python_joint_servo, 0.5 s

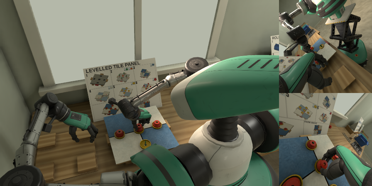R joints 106 5 -108 93 84 -106 156, 439 4 86, 1 1 -100, 34 -94 0, 23, tips 13 26 125, 24 63 126, 6 65 125, -10 42 56, -22 42 51. L joints 105 65 -98 91 130 -90 -91, 443 272 155, 1 1 -100, 44 90 1, 42, tips 15 -18 124, 24 -75 126, 6 -75 125, -10 -40 66, -21 -39 60. Torso joints 254. Base. Camera -136 375 798, 67 -44 -60, -55 -84 0
right.servo_j([1.856, 0.079, -1.881, 1.620, 1.463, -1.857, 2.724])
right.gripper.move(0.023)
right.move_thumb(0.013, 0.026, 0.125)
right.move_index(0.024, 0.063, 0.126)
right.move_middle(0.006, 0.065, 0.125)
right.move_ring(-0.010, 0.042, 0.056)
right.move_little(-0.022, 0.042, 0.051)
left.servo_j([1.838, 1.132, -1.714, 1.586, 2.270, -1.566, -1.584])
left.gripper.move(0.042)
left.move_thumb(0.015, -0.018, 0.124)
left.move_index(0.024, -0.075, 0.126)
left.move_middle(0.006, -0.075, 0.125)
left.move_ring(-0.010, -0.040, 0.066)
left.move_little(-0.021, -0.039, 0.060)
torso.move(0.254)
base.move(0.000, 0.000, 0.000)

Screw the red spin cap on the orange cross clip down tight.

right.servo_j([1.874, 0.018, -1.915, 1.489, 1.630, -1.875, 2.890])
right.gripper.move(0.008)
right.move_thumb(0.017, 0.043, 0.119)
right.move_index(0.023, 0.056, 0.123)
right.move_middle(0.006, 0.058, 0.122)
right.move_ring(-0.010, 0.043, 0.056)
right.move_little(-0.021, 0.042, 0.051)
left.servo_j([1.838, 1.130, -1.714, 1.583, 2.271, -1.566, -1.585])
left.gripper.move(0.041)
left.move_thumb(0.014, -0.018, 0.124)
left.move_ring(-0.010, -0.041, 0.066)
